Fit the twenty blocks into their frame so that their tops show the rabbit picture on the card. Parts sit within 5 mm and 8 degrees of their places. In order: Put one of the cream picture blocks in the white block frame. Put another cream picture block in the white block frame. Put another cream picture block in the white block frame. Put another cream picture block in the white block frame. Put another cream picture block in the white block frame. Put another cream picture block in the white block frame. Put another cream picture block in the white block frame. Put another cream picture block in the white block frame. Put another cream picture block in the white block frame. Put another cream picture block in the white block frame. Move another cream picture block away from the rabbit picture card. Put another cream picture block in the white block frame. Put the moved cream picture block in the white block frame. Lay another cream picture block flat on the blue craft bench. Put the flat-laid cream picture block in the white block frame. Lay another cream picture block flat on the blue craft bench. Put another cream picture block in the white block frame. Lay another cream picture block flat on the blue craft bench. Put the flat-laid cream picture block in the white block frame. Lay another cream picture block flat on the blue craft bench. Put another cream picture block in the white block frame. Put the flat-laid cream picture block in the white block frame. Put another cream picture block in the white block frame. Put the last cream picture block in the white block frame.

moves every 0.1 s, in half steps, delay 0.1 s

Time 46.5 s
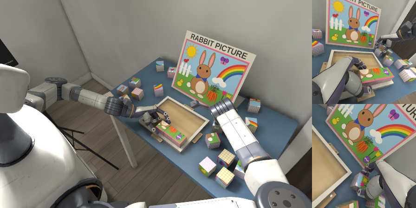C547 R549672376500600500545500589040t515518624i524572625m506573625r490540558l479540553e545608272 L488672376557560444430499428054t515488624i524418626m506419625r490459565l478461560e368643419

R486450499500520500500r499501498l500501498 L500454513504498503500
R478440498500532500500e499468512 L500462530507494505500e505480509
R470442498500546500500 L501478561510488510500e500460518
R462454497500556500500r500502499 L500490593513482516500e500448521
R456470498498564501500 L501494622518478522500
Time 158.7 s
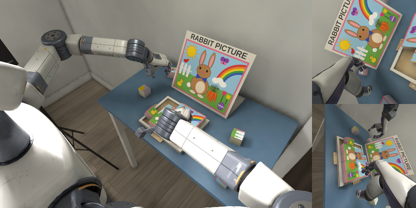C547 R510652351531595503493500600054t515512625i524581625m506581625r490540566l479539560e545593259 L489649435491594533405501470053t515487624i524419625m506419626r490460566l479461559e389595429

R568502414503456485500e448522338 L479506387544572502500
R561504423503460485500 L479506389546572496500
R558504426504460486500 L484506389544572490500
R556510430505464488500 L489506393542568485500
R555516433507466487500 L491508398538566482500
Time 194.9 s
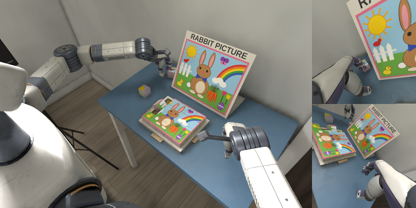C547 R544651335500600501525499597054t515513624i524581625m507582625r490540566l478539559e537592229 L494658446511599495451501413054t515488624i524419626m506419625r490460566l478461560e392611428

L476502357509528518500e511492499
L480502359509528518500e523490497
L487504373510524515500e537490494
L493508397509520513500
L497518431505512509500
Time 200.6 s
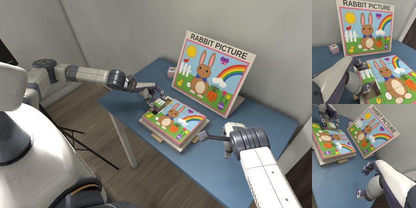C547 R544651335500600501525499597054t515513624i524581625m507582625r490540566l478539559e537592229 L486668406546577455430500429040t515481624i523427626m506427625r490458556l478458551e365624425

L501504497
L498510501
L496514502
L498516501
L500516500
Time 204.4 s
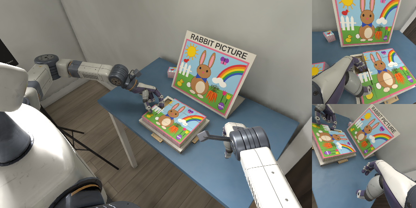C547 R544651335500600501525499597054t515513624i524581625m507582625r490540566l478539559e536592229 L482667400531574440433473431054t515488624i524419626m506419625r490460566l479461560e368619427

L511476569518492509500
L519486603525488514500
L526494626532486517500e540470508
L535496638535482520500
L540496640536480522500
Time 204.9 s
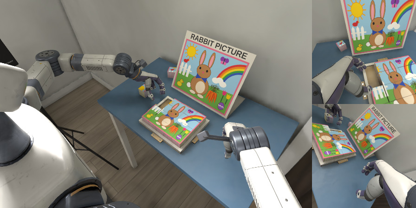C547 R544651335500600501525499597054t515513624i524581625m507582625r490540566l478539559e537592229 L486663423528586458441480421054t515488624i524419626m506419625r490460566l479461560e376613429

L546498638535480524500
L552498637535478527500
L558500635533478528500e623476485
L560500627530478527500
L558500614527480526500
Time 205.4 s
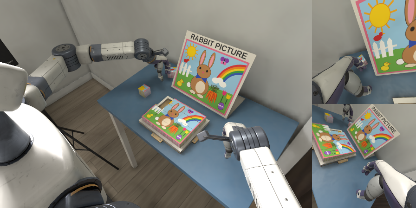C547 R544651335500600500525500597054t515513624i524581625m507582625r490540566l478539559e537592229 L498663458512598487459493409054t515488624i524419626m506419625r490460566l479461560e402608426

L547504584522484520500
L529508550515488512500
L513512525
L505512509
L502508504
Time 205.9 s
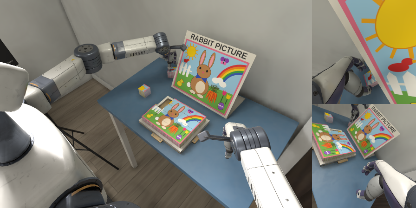C547 R544651335500600501525499597054t515513624i524581625m507582625r490540566l478539559e537592229 L505665473500600500469500405054t515488624i524419626m506419625r490460566l479461560e420609419

hold
L500502500501500502500
hold
hold
L500502500
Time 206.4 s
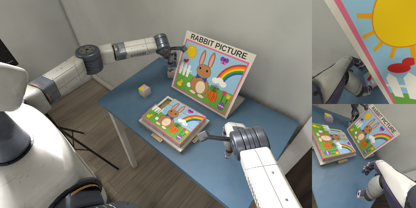C547 R544651335500600501525499597054t515513624i524581625m507582625r490540566l478539559e536592229 L505666473500600500469500405054t515488624i524419626m506419625r490460566l479461560e420609419

L500506500499502498500
L500516500499504498500
L497522499500506500500
L499528498
L500526500
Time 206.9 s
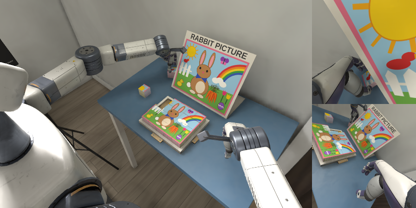C547 R544651335500600501525499597054t515513624i524581625m507582625r490540566l478539559e536592229 L505668473500600500467500406054t515488624i524419626m506419625r490460566l479461560e419611419

L502520499
L500512500
L500506500
hold
hold
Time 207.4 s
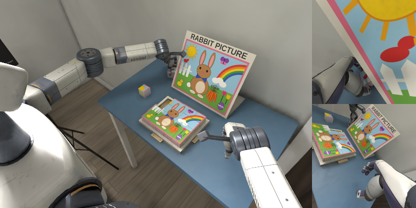C547 R544651335500600501525499597054t515513624i524581625m507582625r490540566l478539559e536592229 L505672474500600500466500406054t515488624i524419626m506419625r490460566l479461560e420613419

hold
Lt500495500i500505500m500505500
hold
Lt500495500i500505500m500505500
Lt500496500i500505500m500505500
Lt500496500i500505500m500505500
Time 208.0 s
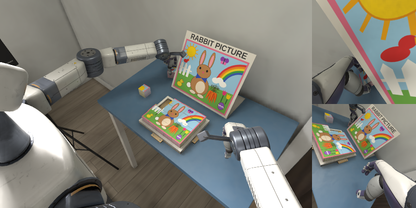C547 R544651335500600501525499597054t515513624i524581625m507582625r490540566l478539559e536592229 L505672473500600500466500406044t515483624i524424626m506424625r490460566l479461560e420613419

Lt500498500i500502500m500501500
Lt501489498i500504499m500503499r500499498l500499498
Lt501482496i499508498m500506497r500500497l501500497
Lt502480495i499509498m500508497l501500497
Lt502480496i499512498m500511497r500500497l501499497
Lr500500497l501500497
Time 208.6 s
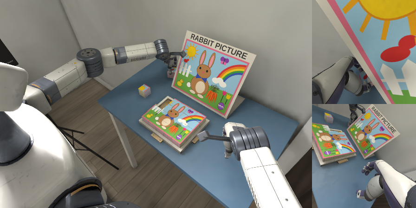C547 R544651335500600501525499597054t515513624i524581625m507582625r490540566l478539559e536592229 L505672473500600500466500406040t515480624i524425625m506425625r490460563l479461557e420613419

Ll501500498
L500494500m499510498r500500497l500500498
L499488498
L491468487500504500500r500499497l500500498
L477444469500508500500e447464528
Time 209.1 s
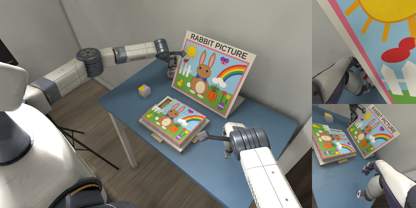C547 R544651335500600501525499597054t515513624i524581625m507582625r490540566l478539559e536592229 L505671473500600500466500406040t515481624i524426625m506427625r490460559l479460554e418612420

L460430442500514500500t502479495m500509497l500499498e420456538
L444434412499520498500e401458539
L440452387497524499500r499499499e400468533
L445474371498528501500
L460492360498530501500r500499499l500499499
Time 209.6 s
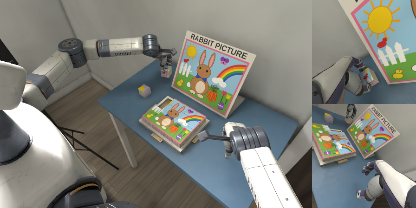C547 R544651335500600501525499597054t515513624i524581625m507582625r490540566l478539559e536592229 L494657454501600501452501412040t515481624i524426625m506426625r490459557l478459552e397603428

L477496354498530501500
L493504359496528502500
L505514368496526502500r500498499e519500497
L511528397498522501500
L510542434
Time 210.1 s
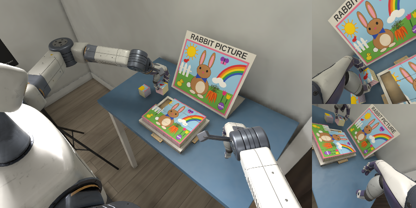C547 R544651335500600501525499597054t515513624i524581625m507582625r490540566l478539559e536592229 L490657424501600500435500424040t515481624i524426625m506426625r490458556l478458551e393604428

L507546467498506501500
L502534487
L501518497
hold
hold
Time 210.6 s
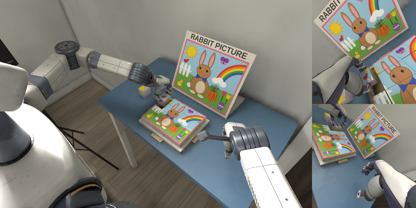C547 R544651335500600501525499597054t515513624i524581625m507582625r490540566l478539559e536592229 L492666415500600500430500428040t515481624i524426625m506426625r490457555l478458551e397608428

hold
L503500494
L506502486499502498500
L509502482
L507502487
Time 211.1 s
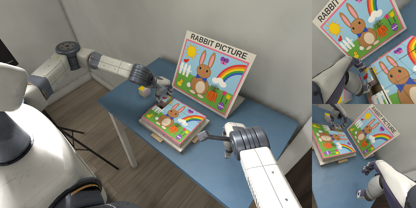C547 R544651335500600501525499597054t515513624i524581625m507582625r490540566l478539559e536592229 L493666412501600499430500429040t515481624i524426625m506426625r490457555l478458551e398608427

L503502494
L500504500
L500510500
L498514501
L500518500
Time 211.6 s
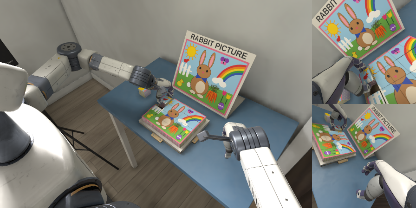C547 R544651335500600501525499597054t515513624i524581625m507582625r490540566l478539559e536592229 L493668412501600499430500429040t515481624i524426626m506426625r490457555l478458551e399609427

L500516500
L500514500
L500510500
hold
hold
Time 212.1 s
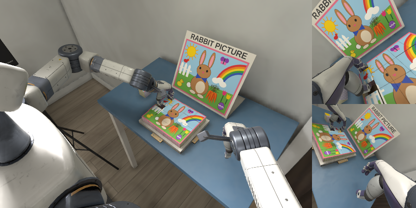C547 R544651335500600501525499597054t515513624i524581625m507582625r490540566l478539559e536592229 L493671412501600499430500429040t515481624i524426625m506426625r490457555l478458551e399611427

hold
R500500500 Lt501489498i499505499m500505499
Lt500499500i500501500m500501500
Lt500502500i500498500m500498500
Lt500504500i500496500m500496500
Lt500506500i500493500m500493500r500501502l500501501
Lr500504504l501502505
Lt500502500r500501505l500501504
Li500499500r500501503l501502504
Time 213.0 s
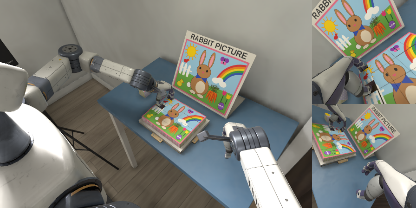C547 R544651335500600501525499597054t515513624i524581625m507582625r490540566l478539559e536592229 L493671412501600499430500429054t515488624i524419626m507419625r490459558l478460553e399611427

Lr500500506l500501504
Ll501501504
L501500502494500506500r500501505
L503496505484500517500e519480497
L506492508474500527500
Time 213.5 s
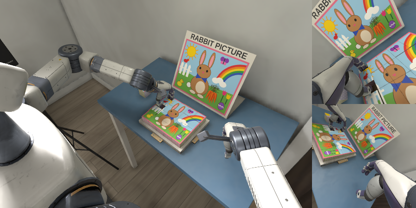C547 R544651335500600501525499597054t515513624i524581625m507582625r490540566l478539559e536592229 L493671412500600498430498429054t515488624i524419626m507419625r490460565l479461559e399611427

L508490507468500533500l500500501
L502492499471500527500
L493494490483500516500
L482498483
L478500480
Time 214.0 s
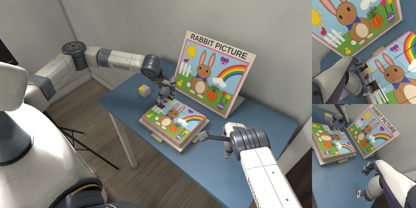C547 R544651335500600501525500597054t515513624i524581625m507582625r490540566l478539559e537592229 L492669411479595477433469432054t515488624i524418626m507419625r491460566l479461560e404608426

L479500482
L485502485
L490502490
L494500492
L499498498
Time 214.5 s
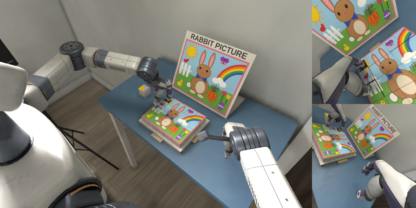C547 R544651335500600501525499597054t515513624i524581625m507582625r490540566l478539559e536592229 L489669407479595477433469432054t515488624i524418626m507419625r491460566l479461560e402608426

L506496506
L509492509
L506488506500502500500
L498480505500508500500
L492474511501516497500
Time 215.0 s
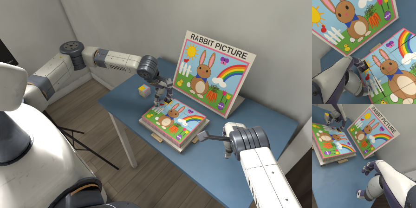C547 R544651335500600501525499597054t515513624i524581625m507582625r490540566l478539559e536592229 L489668408479595477433469433054t515488624i524418626m507418625r491460566l479461560e403607426

L484474522503532496500
L475484534503552496500e454490511
L465494546503566496500e439494512
L461498550502574495500
L460500553502576492500
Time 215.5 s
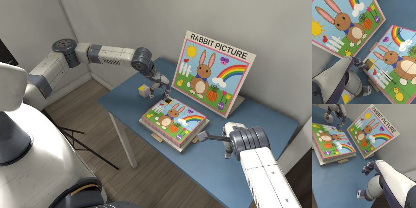C547 R544651335500600501525499597054t515513624i524581625m507582625r490540566l478539559e536592229 L485663414475596486414471457054t515488624i524418626m507418625r491460566l479461560e394605428

L462500552502576492500
L462500552501576493500
L461500550501576493500
L459500551499576494500
L459500551499576494500
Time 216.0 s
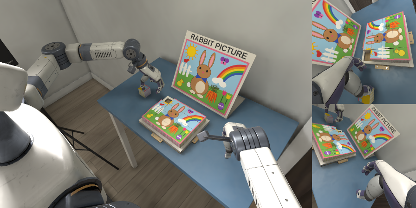C547 R544651335500600501525499597054t515513624i524581625m507582625r490540566l478539559e536592229 L474663429479598505405478523054t515488624i524418626m507418625r491460566l479461560e381609429

L462500547499570494500e496506500
L468502542497560495500
L477504530498544496500
L487508518499528498500
L495510507
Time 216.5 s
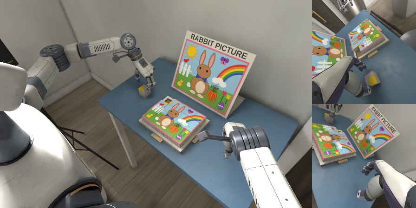C547 R544651335500600501525499597054t515513624i524581625m507582625r490540566l478539559e536592229 L467664439487599511427483566054t515488624i524418626m507418625r491460566l479461560e380611429

L499510503
L500508500
hold
hold
hold
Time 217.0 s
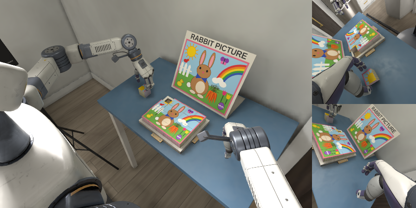C547 R544651335500600501525499597054t515513624i524581625m507582625r490540566l478539559e537592229 L466666440488598512429483568054t515488624i524418626m507418625r491460566l479461560e381612429

L500502500500502500500
L500506500
L499516498
L500524500
L500530500
L500530500
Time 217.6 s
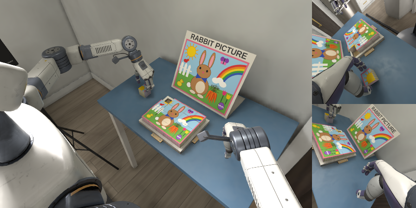C547 R544651335500600501525499597054t515513624i524581625m507582625r490540566l478539559e537592229 L466669440488598512430483569054t515488624i524418626m507418625r491460566l479461560e381614429

L499524498
L500514500
hold
hold
hold
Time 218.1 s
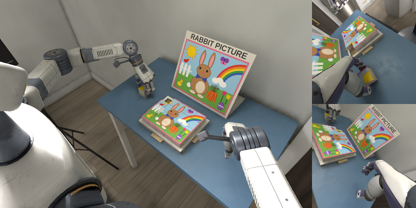C547 R544651335500600501525499597054t515513624i524581625m507582625r490540566l478539559e537592229 L466673440488598512430483569054t515488624i524418626m507418625r491460566l479461560e381615429

Lt500495500i500510500m500510500
hold
Lt500495500i500506500m500505500
Lt500499500
Lt501492499i499504499m500503499r500499499l500499499
Lt501484498i499508499m499507498r500500497l501500497
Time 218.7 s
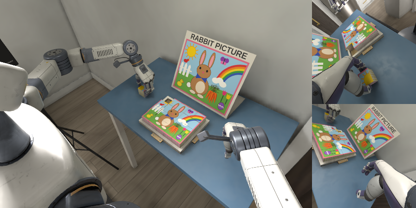C547 R544651335500600501525499597054t515513624i524581625m507582625r490540566l478539559e537592229 L466673440488598512430483569044t515484624i524426626m507425625r491460566l479461560e381615429

Lt501479496i499511498m499510497
Lr500500497l501500497
Lt501479496i499512497m500511497r500500497l500500497
hold
Lt502480496r499500497l500500498
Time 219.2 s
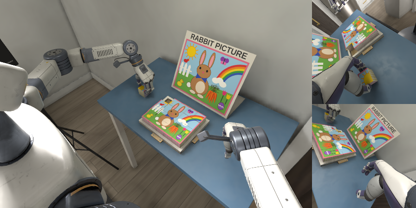C547 R544651335500600501525499597054t515513624i524581625m507582625r490540566l478539559e536592229 L466673440488598512430483569041t515483624i524427625m506427625r491460561l479461555e381615429

Lt502479496r499500497l500499498
L500496500
L502490499r500499497l500499498
L505472497500494500500
L512452493500484500500e497472504
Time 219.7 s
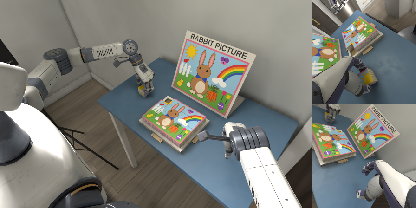C547 R544651335500600501525499597054t515513624i524581625m507582625r490540566l478539559e536592229 L467671439487598512429483568041t515483624i524427625m506427625r490459557l478460552e381614429

L522436486500468500500r500499499l500499499
L535432477500450500500
L546442471500434500500
L551462468500426500500r500498499
L553482467500424500500
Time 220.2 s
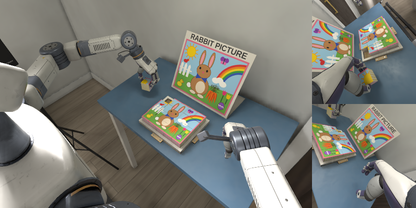C547 R544651335500600501525499597054t515513624i524581625m507582625r490540566l478539559e536592229 L475657434483598506407482532040t515483624i524427625m506427625r490458556l478459551e381607429

L555494467500422500500
L553498467500422500500e538480498
L553500467500424500500e544478497
L551500468500424500500e554480494
L550502467500424500500e559486491
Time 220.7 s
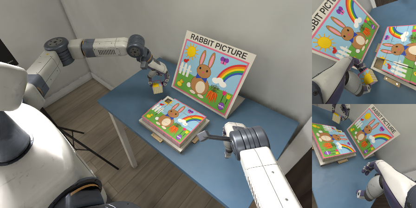C547 R544651335500600501525499597054t515513624i524581625m507582625r490540566l478539559e537592229 L488657426483598494407482469040t515483624i524427625m506427625r490457556l478459551e391603429

L548510470501428497500e564494489
L541522474502438499500e559500487
L529534482500454500500
L517542489500474500500
L509540495500488500500
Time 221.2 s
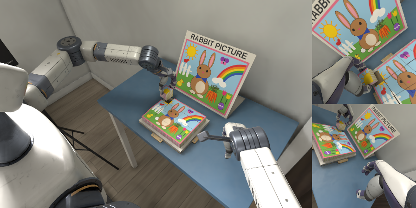C547 R544651335500600501525500597054t515513624i524581625m507582625r490540566l478539559e536592229 L497662420487598488430482431040t515483624i524427625m506427625r490457556l478459551e404603426

L502530499
L500514500
hold
hold
hold
L502502490500498500500
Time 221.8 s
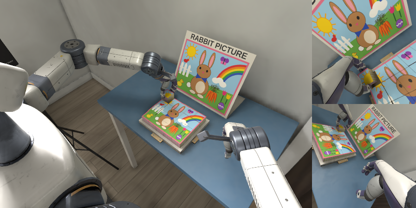C547 R544651335500600501525499597054t515513624i524581625m507582625r490540566l478539559e536592229 L497666420488598487431482430040t515483624i524427625m506427625r490457556l478459551e404605426

L503502480502496499500
L504502473502494499500
L501502477
L500502487
L500502496t503479496i498511498l500499500
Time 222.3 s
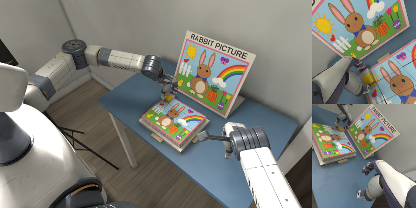C547 R544651335500600501525499597054t515513624i524581625m507582625r490540566l478539559e536592229 L498667416488599488433483428040t514483624i524427625m506427625r490457556l478459551e406606425

L500502500
L501504502
L501506502
L501508502
hold
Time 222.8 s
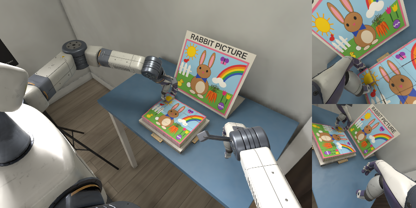C547 R544651335500600501525499597054t515513624i524581625m507582625r490540566l478539559e536592229 L498668415488599488433483428041t515483624i523427626m506427625r490457556l478458551e406607425

hold
hold
Lt502484497i499509498m500507498
Lt501495500i500503500m500503500
Lt500501500i500499500m500499500
L500498500t500503500i500497500m500497500
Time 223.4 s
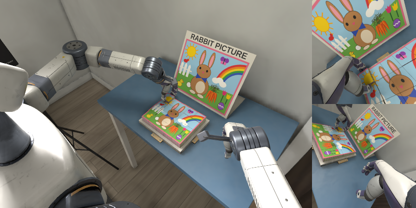C547 R544651335500600501525499597054t515513624i524581625m507582625r490540566l478539559e536592229 L498668416488599488433483428043t515484625i524426626m506426626r490457556l478458551e406607425

Lt500504500i500495500m500495500
Lt500505500i500492500m500493500r500502504l501502503
Lt500502500i500494500r500501503l500501503
Li500497500m500497500r500502507l500501504
Lr500500504l500501502
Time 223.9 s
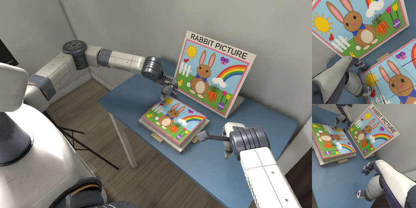C547 R544651335500600501525499597054t515513624i524581625m507582625r490540566l478539559e536592229 L498668416488599488433483428055t514488624i524419626m506419625r490458559l478459554e406607425

Lr500500504l501502504
L500502500r500500502
Lr500500502l501501503
L500500500
L500492500r500501502l500500502
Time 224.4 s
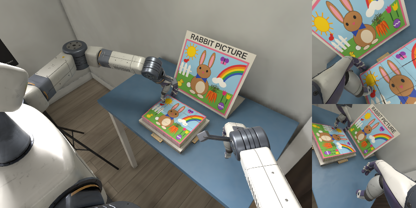C547 R544651335500600501525499597054t515513624i524581625m507582625r490540566l478539559e536592229 L498668416488599488433483428054t515488624i524418626m506419625r490459565l479461559e406607425

L496482500
L480464506502506499500
L461444512504512498500e451468515
Re500492500 L431428519504522495500e411462520
L402426525505530493500e375468521
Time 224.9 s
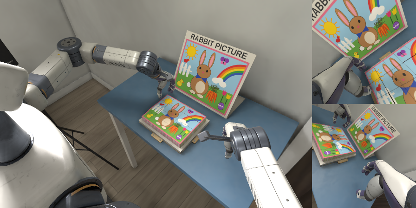C547 R544651335499600501525499597054t515513624i524581625m507582625r490540566l478539559e536591229 L491658418489599491427486433054t515488624i524418626m507419625r490460566l479461560e397601428

L381440531506536490500e346480513
L371454534506540490500
L368474536506542490500
L373490533504540491500
L389498529502534492500
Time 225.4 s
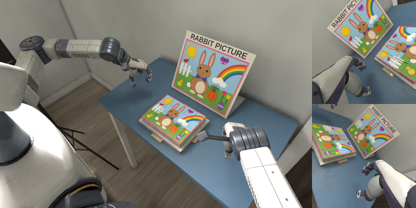C547 R544651335500600501525499597054t515513624i524581625m507582625r490540566l478539559e536591229 L461648426496600499409496459054t515488624i524418626m506419625r490460566l479461560e357600426

L413502524501528493500
L445506516500518496500
L471510509501510497500
L490512503
L498510501
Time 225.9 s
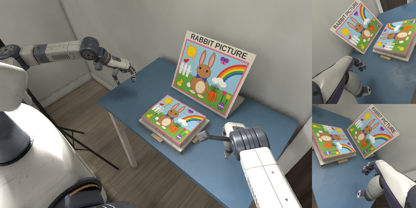C547 R544651335500600501525499597054t515513624i524581625m507582625r490540566l478539559e536591229 L448650429500600501404500473054t515488624i524418626m506419625r490460566l479461560e341602420

hold
hold
hold
hold
hold
